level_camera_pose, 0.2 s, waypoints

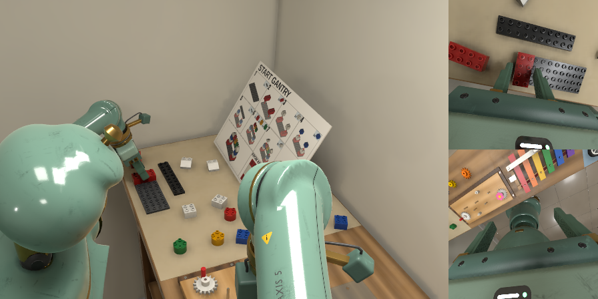R 62 502 366, 0 100 0, 10 0 -99, 110. L -224 783 1103, 35 93 14, 38 -1 -92, 39. Base. Camera 821, 1 54 84, 100 -1 0
R515626342500600500510500401110 L444696526535593514538499408039 B500500500

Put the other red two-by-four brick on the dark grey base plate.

R515626341 L443689531529595511535500406039
